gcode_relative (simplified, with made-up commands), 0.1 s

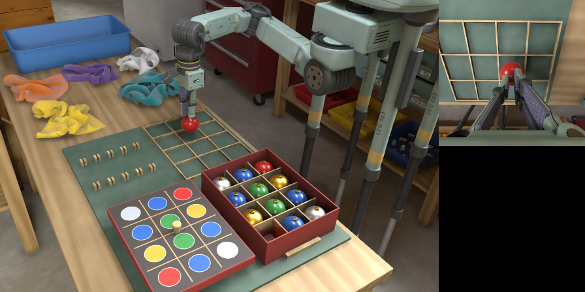R 572 -208 101, 0 0 -100, 1 -100 0, 8. Base. Camera 1076 776 751, -43 -69 -58, -86 52 2

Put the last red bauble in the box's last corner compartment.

G91 G1 X0.9 Y5.0 Z21.1 A0.0 B0.0 C0.0 S8.3
